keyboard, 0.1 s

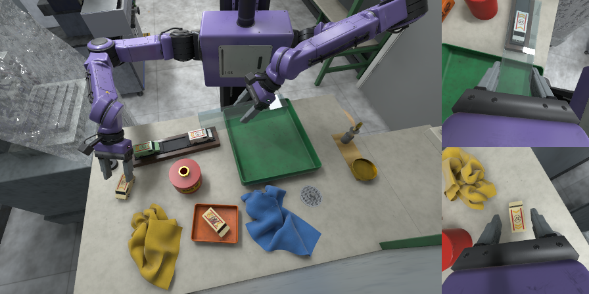R -343 603 245, -8 81 -58, -99 0 14, 62. L 58 552 456, -57 81 -16, -26 0 96, 62. Base. Camera 683, -2 87 50, 100 2 0

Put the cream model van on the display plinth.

R> f1 s1 L> x10
